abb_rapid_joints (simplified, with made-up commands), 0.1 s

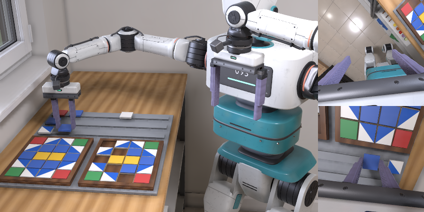R joints 109 81 -112 77 94 -87 -42, 415 -589 55, 0 0 -100, 61 -80 0, 47. L joints 129 29 -86 113 -49 97 -93, 295 79 283, 0 0 -100, 0 -100 0, 128. Torso joints 350. Base. Camera 1230 681 787, -66 -63 -41, -68 73 -2
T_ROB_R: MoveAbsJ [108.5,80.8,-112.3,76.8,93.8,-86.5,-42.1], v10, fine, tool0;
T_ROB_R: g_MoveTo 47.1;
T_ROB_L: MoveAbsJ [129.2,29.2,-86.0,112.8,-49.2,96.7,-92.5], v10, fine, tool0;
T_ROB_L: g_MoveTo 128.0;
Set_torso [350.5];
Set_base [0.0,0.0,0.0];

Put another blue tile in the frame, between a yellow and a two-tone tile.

T_ROB_R: MoveAbsJ [108.8,80.1,-110.4,84.1,93.5,-88.3,-33.5], v300, fine, tool0;
T_ROB_R: g_MoveTo 42.1;
